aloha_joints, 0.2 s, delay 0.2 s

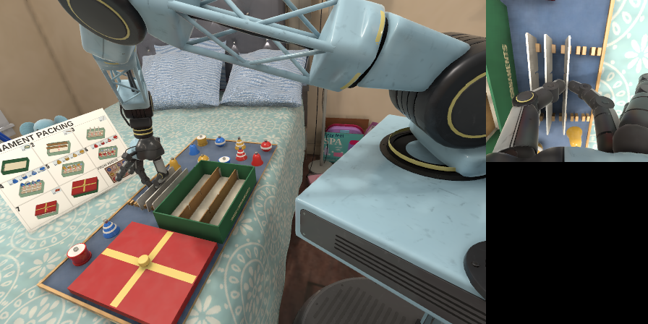R joints -41 66 -44 86 -116 -57 128, 783 226 63, -4 17 -98, 91 40 4, 2, tips 0 -15 176, 30 125 157, 0 11 178, -30 124 157. Torso joints 473. Base. Camera 9 462 570, 64 -55 -54, -70 -70 -12
[-0.715, 1.145, -0.765, 1.505, -2.017, -0.998, 2.239, 0.02, 0.000, -0.015, 0.176, 0.030, 0.125, 0.157, 0.000, 0.011, 0.178, -0.030, 0.124, 0.157, 0.473, 0.000, 0.000, 0.000]

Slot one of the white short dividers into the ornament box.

[-0.721, 1.131, -0.775, 1.510, -2.025, -1.009, 2.244, 0.00, 0.000, -0.001, 0.170, 0.030, 0.118, 0.163, 0.000, -0.010, 0.168, -0.030, 0.119, 0.162, 0.473, 0.000, 0.000, 0.000]
